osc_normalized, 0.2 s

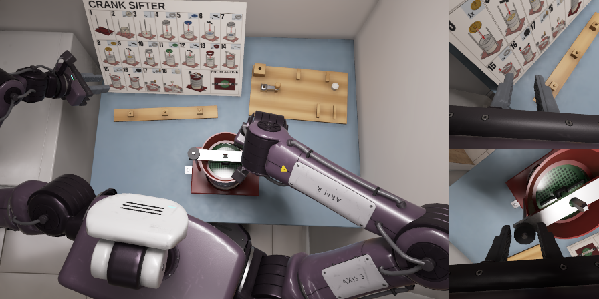R 332 -102 222, 0 0 -100, 15 99 0, 37. L 401 377 126, 52 -36 -78, -57 -82 0, 29. Base. Camera 115 -102 1109, 22 9 -97, 35 -94 0

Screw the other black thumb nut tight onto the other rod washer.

[0.000, 0.005, 0.003, -0.001, 0.002, 0.153, 1.00, 0.000, 0.000, 0.000, 0.000, 0.000, 0.000, 0.47, 0.000, 0.000, 0.000]
